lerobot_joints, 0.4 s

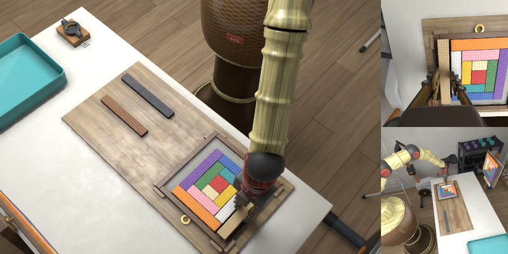R joints -20 53 28 61 0 37 38, 692 238 54, 1 0 -100, -31 -95 0, 28. Torso joints 376. Base. Camera 1104 232 1093, -48 -19 -86, -42 90 3
{"j1.pos": -19.7, "j2.pos": 53.0, "j3.pos": 27.7, "j4.pos": 61.3, "j5.pos": 0.1, "j6.pos": 37.2, "j7.pos": 38.0, "grip.pos": 22, "t1.pos": 376.0, "forward.pos": 0.0, "left.pos": 0.0, "turn_left.pos": 0.0}

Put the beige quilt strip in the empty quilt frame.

{"j1.pos": -19.3, "j2.pos": 52.8, "j3.pos": 28.0, "j4.pos": 61.7, "j5.pos": 0.1, "j6.pos": 36.7, "j7.pos": 37.6, "grip.pos": 16, "t1.pos": 376.0, "forward.pos": 0.0, "left.pos": 0.1, "turn_left.pos": 0.0}
